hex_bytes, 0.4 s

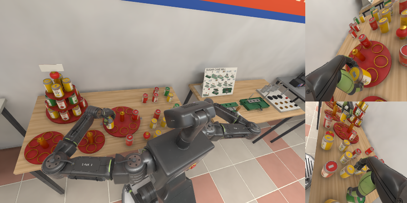R 384 829 677, -1 100 1, -93 -1 38, 63, tips 15 8 124, 24 85 125, 7 86 125, -10 41 66, -22 39 60. L -161 854 584, 0 100 -1, -46 -1 -89, 45, tips 16 -16 124, 24 -77 125, 6 -76 125, -10 -42 57, -22 -41 53. Base. Camera 972, 12 71 69, 99 -17 0

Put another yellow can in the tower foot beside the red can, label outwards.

7F74108A480C8028695688008008008008008008008008008008008008008008009077A886E8067FD968AE0800800800800800800800800800800800800800800800800800800
